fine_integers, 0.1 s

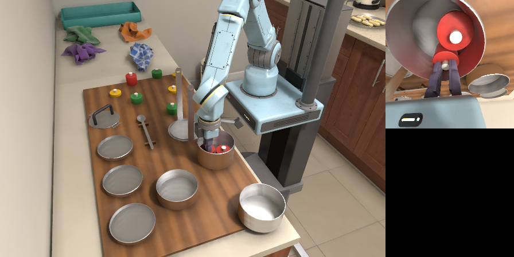R 450 341 922, 0 0 -100, 0 100 0, 15. Base. Camera 730 971 1544, -27 -74 -62, -94 34 0
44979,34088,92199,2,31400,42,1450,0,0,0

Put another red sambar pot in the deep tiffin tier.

44979,34089,92196,0,31394,31,2950,0,0,0
